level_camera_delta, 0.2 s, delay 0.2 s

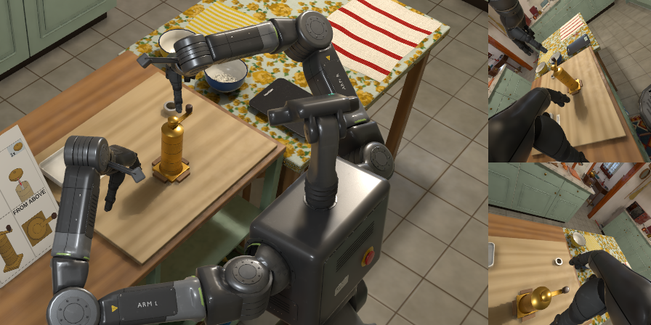R -42 1281 1445, -1 100 0, -20 0 98, 96, tips 15 -12 123, 23 106 124, 6 106 125, -10 40 67, -22 39 61. L -140 1332 1176, 0 100 1, -40 0 -92, 96, tips 15 12 123, 23 -106 124, 6 -106 125, -10 -40 66, -21 -39 60. Base. Camera 1571, 7 72 69, 100 -9 0

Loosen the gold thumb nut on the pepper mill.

R499536500500555499480t500513501i501487501m500483500r500501499l501500499 L501504502499499500500t500500500i500500500m500500500r500500500l500500500 B500500500
